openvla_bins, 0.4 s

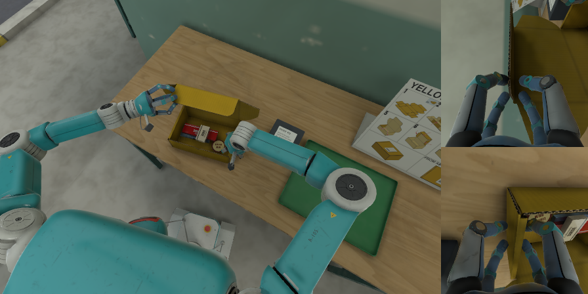R 48 -3 832, -10 13 99, -48 -87 7, 32, tips 0 -23 122, 22 0 123, 0 22 123, -23 0 123. L -158 -172 720, 94 -32 8, 26 87 42, 26, tips 0 19 122, 20 0 122, 0 -20 122, -19 0 122. Base. Camera 1632, -4 -38 -92

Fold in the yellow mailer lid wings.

128 128 128 128 128 128 78 128 129 128 126 128 128 128 126 128 128 128 128 128 128 128 128 128 128 77 128 128 129 125 128 129 128 132 129 129 128 128 128 128 128
